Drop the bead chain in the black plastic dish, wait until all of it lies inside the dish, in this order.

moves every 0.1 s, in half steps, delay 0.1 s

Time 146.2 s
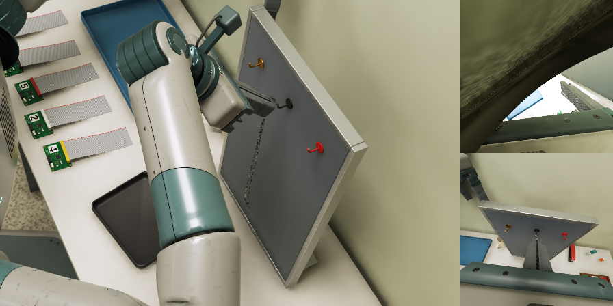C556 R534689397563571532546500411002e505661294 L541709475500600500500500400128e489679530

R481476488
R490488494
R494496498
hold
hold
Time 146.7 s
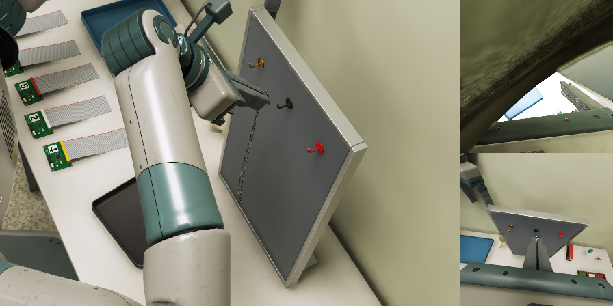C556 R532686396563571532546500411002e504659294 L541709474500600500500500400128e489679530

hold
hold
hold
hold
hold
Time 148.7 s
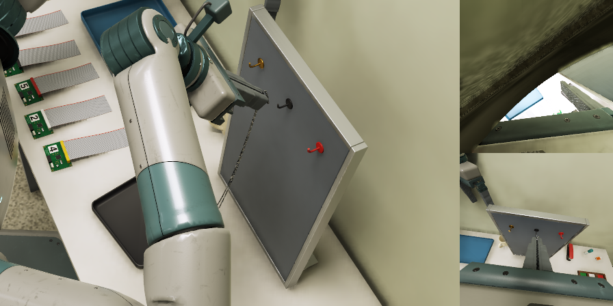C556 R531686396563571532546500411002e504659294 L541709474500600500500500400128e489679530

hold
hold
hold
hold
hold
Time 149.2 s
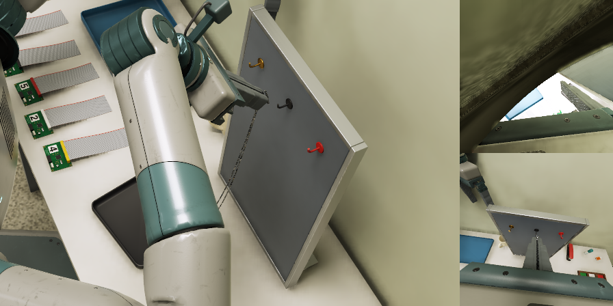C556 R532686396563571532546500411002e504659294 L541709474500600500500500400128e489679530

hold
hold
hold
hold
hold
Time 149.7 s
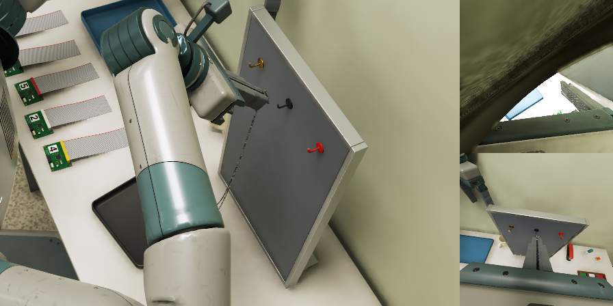C556 R532686396563571532546500411002e504659294 L541709474500600500500500400128e489679530

hold
hold
hold
hold
hold
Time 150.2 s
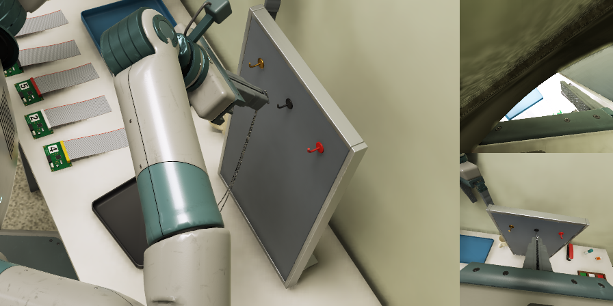C556 R532686396563571532546500411002e504659294 L541709474500600500500500400128e489679530

hold
hold
hold
hold
hold
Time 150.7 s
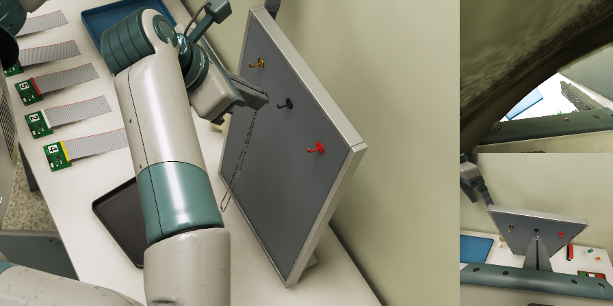C556 R531686396563571532546500411002e504659294 L541709474500600500500500400128e489679530

hold
hold
hold
hold
R482508501497500503500
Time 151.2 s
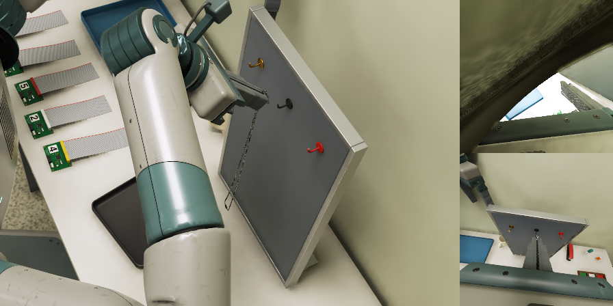C556 R532686396563571532546500411002e504659294 L541709474500600500500500400128e489679530

R465520505494500508500
R443532511491500516500
R429540514490500520500
R422544515488500523500
R420546515488500523500e508484542
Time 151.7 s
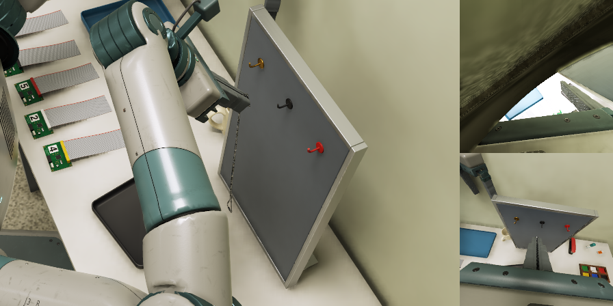C556 R522692398556578528546500411002e505657300 L541709474500600500500500400128e489679530

R420544515487500525500e508486542
R418544514487500525500e509488545
R418546514487500525500e512494548
R418546514488500523500e512496548
R418544514490500524500e512498550
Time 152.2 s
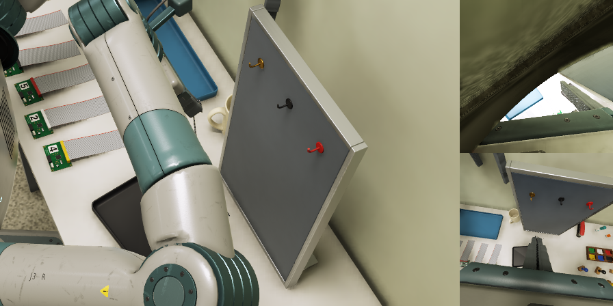C556 R505703402541589520546499411002e507653311 L541709475500600500500500400128e489679530

R418544514490500524500
R420544515487500525500
R423546513487500525500
R439554511487500525500
R458564507487500527500
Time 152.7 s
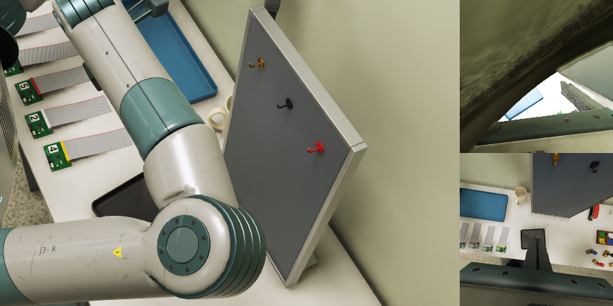C556 R488713406524596512546499411002e510654323 L541709475500600500500500400128e489679530

R480574500486500529500e535560525
R492576499488500530500
R497570497489500526500
R496556498490500520500
R496534498494500510500
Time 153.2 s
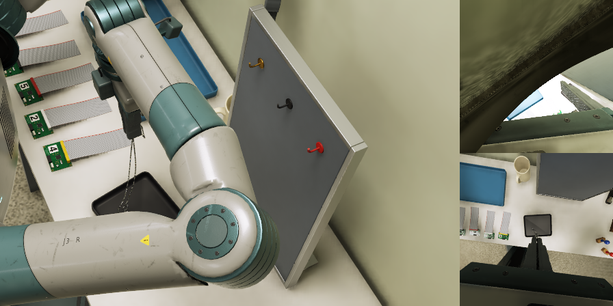C556 R484729406503600502546500411002e517667328 L541709474500600500500500400128e489679530

hold
hold
hold
hold
hold
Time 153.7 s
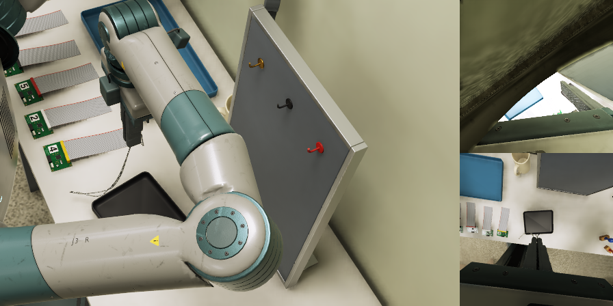C556 R484732406500600500546500411002e517669329 L540709474500600500500500400128e489679530

hold
hold
hold
hold
hold
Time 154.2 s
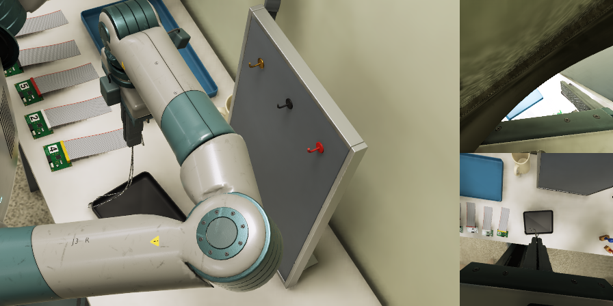C556 R484732406500600500546500411002e517668329 L541709475500600500500500400128e489679530

hold
hold
hold
hold
hold
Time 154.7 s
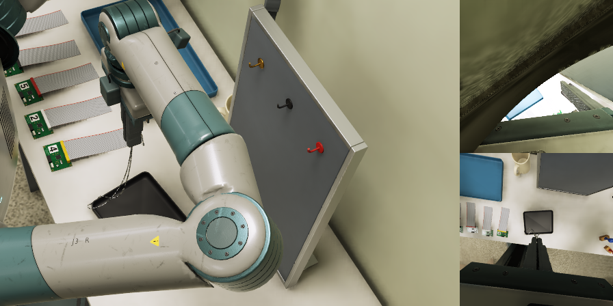C556 R484732406500600500546500411002e517668329 L541709475500600500500500400128e489679530

hold
hold
hold
hold
hold
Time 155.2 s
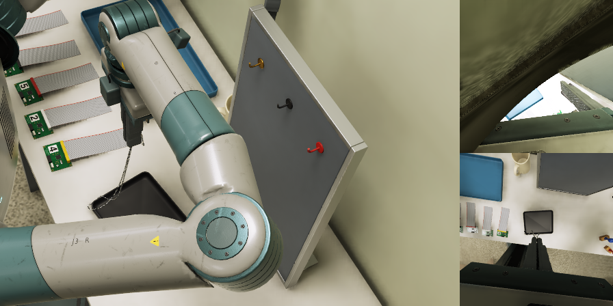C556 R484732406500600500546500411002e517668329 L541709475500600500500500400128e489679530

hold
hold
hold
hold
hold
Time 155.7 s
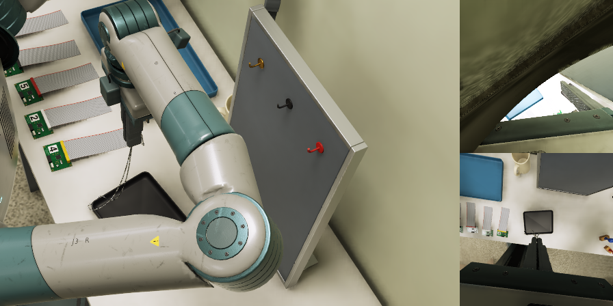C556 R484732406500600500546500411002e517668329 L541709475500600500500500400128e489679530

hold
hold
hold
hold
hold
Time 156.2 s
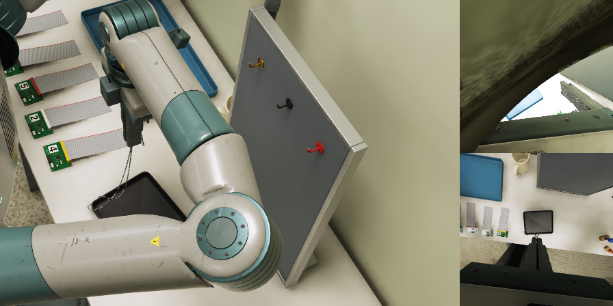C556 R484732406500600500546500411002e517668329 L541709475500600500500500400128e489679530

hold
hold
hold
hold
hold
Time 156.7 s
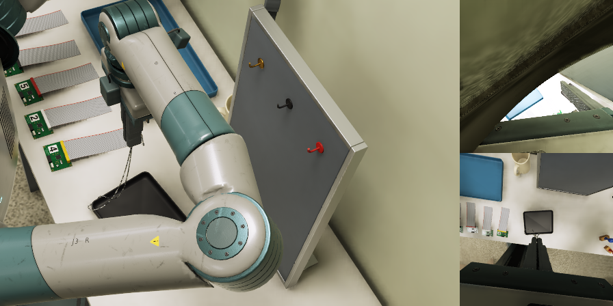C556 R484732406500600500546500411002e517668329 L541709475500600500500500400128e489679530

hold
hold
hold
hold
hold
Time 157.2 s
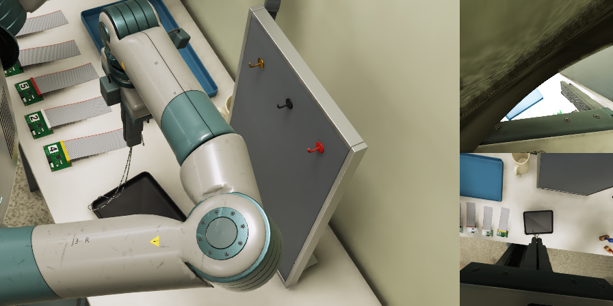C556 R484732406500600500546500411002e517668329 L541709475500600500500500400128e489679530

hold
hold
hold
hold
hold
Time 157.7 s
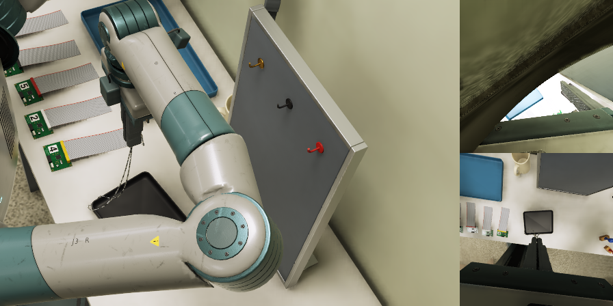C556 R484732406500600500546500411002e517668329 L541709475500600500500500400128e489679530

hold
hold
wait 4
R494492500
R489486500
R484480502
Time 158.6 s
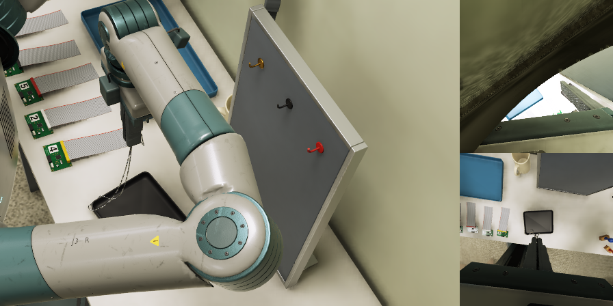C556 R484731406500600500546500411002e517668329 L541709474500600500500500400128e489679530

R481476503
R479472504
R479470504
R479470504
R479470504
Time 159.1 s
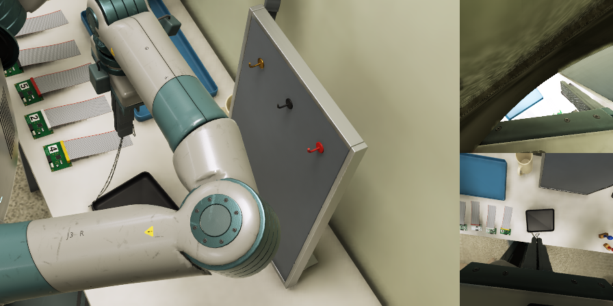C556 R480725408501600500546500411002e515663332 L541709475500600500500500400128e489679530

R477472503e491478507
R480472502e490478504
R484474502e492482503
R492480499
R504490495
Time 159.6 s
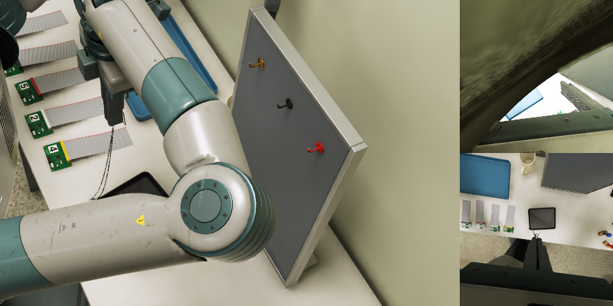C556 R476720409500600500546500411002e513658333 L541709475500600500500500400128e489679530

R514502493
R516520494
R510534496
R503540497
R499536497
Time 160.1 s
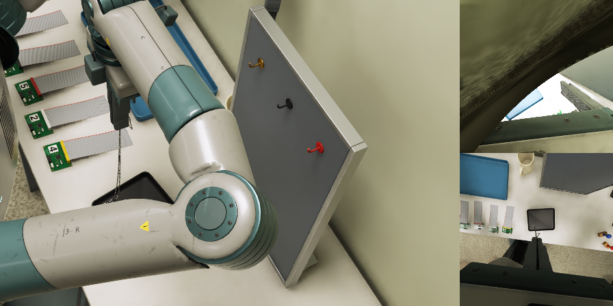C556 R479725408500600500546500411002e515662332 L541709475500600500500500400128e489679530

R499522497
hold
hold
hold
hold
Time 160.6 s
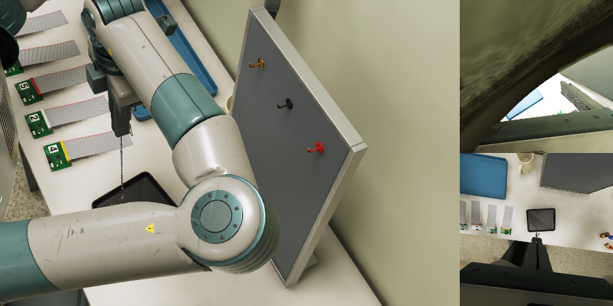C556 R479727408500600500546500411002e516664332 L541709475500600500500500400128e489679530

hold
hold
hold
hold
hold
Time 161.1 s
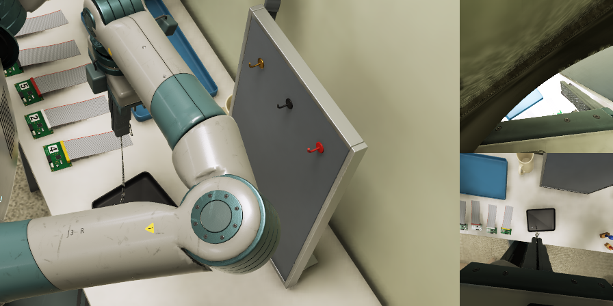C556 R479727408500600500546500411002e516664332 L541709475500600500500500400128e489679530

hold
hold
hold
hold
hold
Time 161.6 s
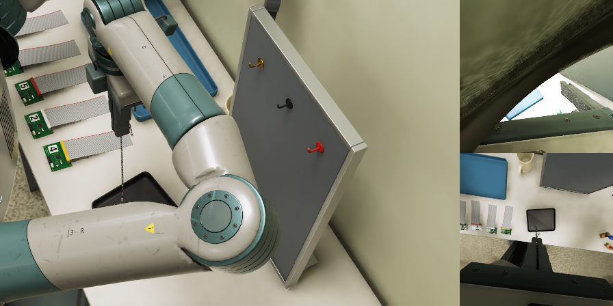C556 R479727408500600500546500411002e516664332 L541709475500600500500500400128e489679530

hold
hold
hold
hold
hold
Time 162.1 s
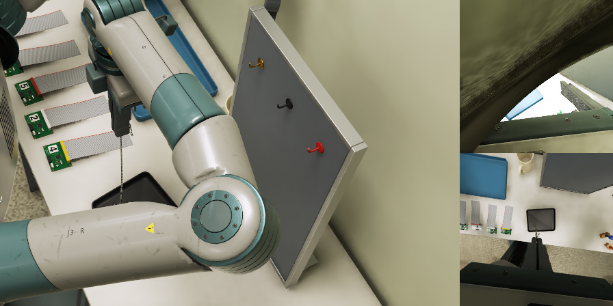C556 R479727408500600500546500411002e516664332 L541709475500600500500500400128e489679530

hold
hold
hold
hold
hold
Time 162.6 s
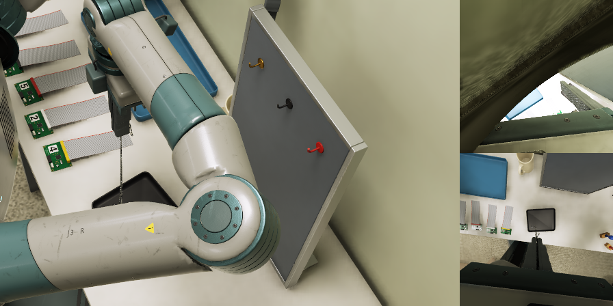C556 R479727408500600500546500411002e516664332 L541709475500600500500500400128e489679530

hold
hold
hold
hold
hold
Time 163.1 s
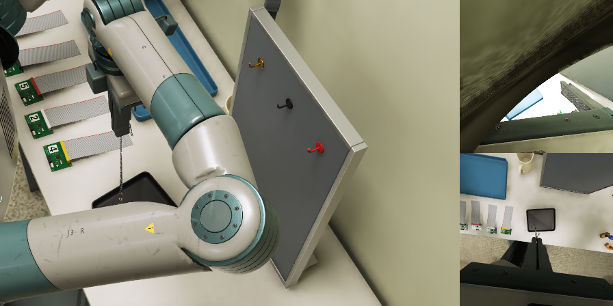C556 R479727408500600500546500411002e516664332 L541709475500600500500500400128e489679530

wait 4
R502524496
R506550496e514530493
R511582494
R514600493
R514612493
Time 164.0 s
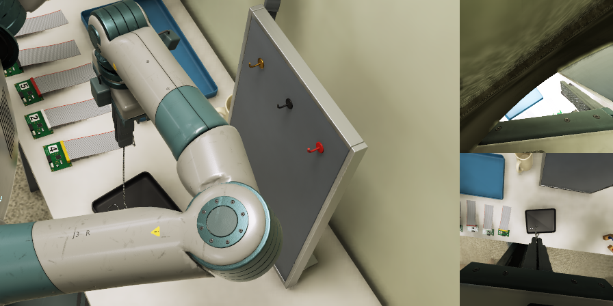C556 R481740407500600500546500411002e519672332 L541709475500600500500500400128e489679530

R516614492
R516614492e522582494
R516614492e518580492
R516614492
R516614494
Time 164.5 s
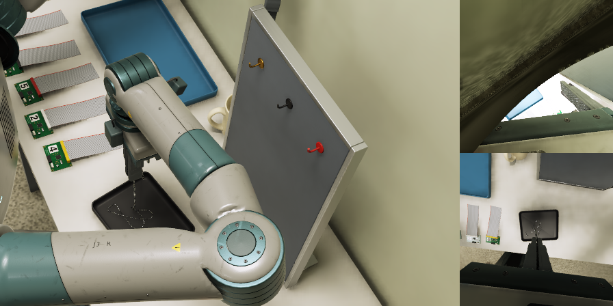C556 R485766406500600500546500411002e524690332 L541709474500600500500500400128e489679530

R518612494
R516610494
R511602494
R507592494
R503572497
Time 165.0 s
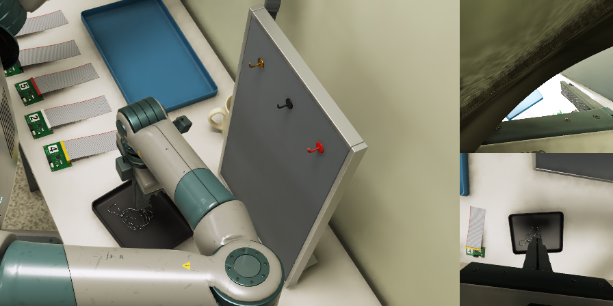C556 R489790405500600499546500411002e525708331 L541709474500600500500500400128e489679530

R501554498
R498530499
hold
hold
hold
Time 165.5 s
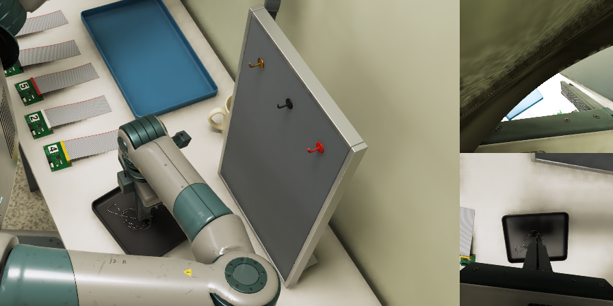C556 R489797405500600500546500411002e525714331 L541709475500600500500500400128e489679530

R499498497500500500540
R499498497500500500540
R499498497500500500540
R498500499500500500540
R498500499500500500540
R498500499500500500540
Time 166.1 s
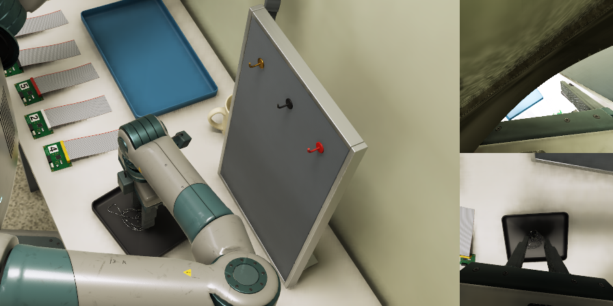C556 R489797405500600500546500411059e525714331 L541709475500600500500500400128e489679530

R498498499500500500525
hold
R499494497
R499476497e501478498
R497452497e502458494
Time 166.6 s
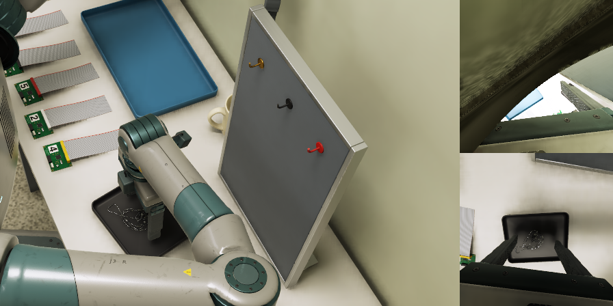C556 R489797405500600499546500411100e525713331 L541709475500600500500500400128e489679530

R496422498
R498402499
R498392499
R498392499
R497404497
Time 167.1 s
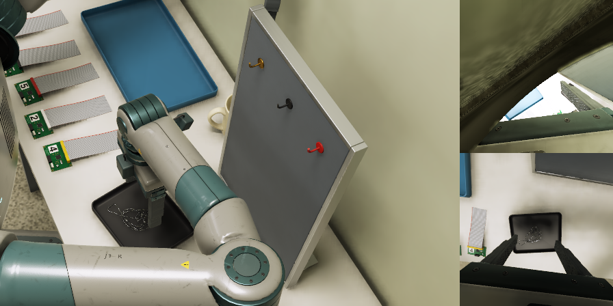C556 R489778405500600500546500411100e525698330 L541709475500600500500500400128e489679530

R497424497
R497452497
hold
hold
hold
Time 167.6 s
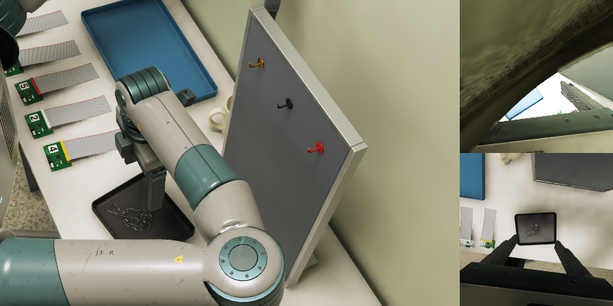C556 R489766405500600500546500411100e524691329 L541709475500600500500500400128e489679530

hold
hold
hold
hold
hold
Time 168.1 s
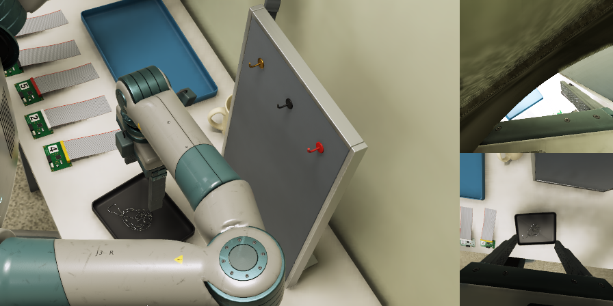C556 R489766405500600499546500411100e524691329 L541709474500600500500500400128e489679530

hold
hold
hold
hold
hold
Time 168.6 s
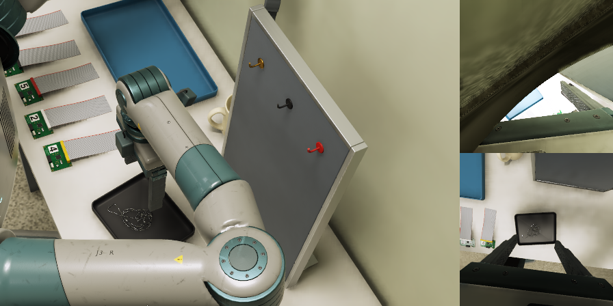C556 R489766405500600499546500411100e524691329 L541709475500600500500500400128e489679530

done
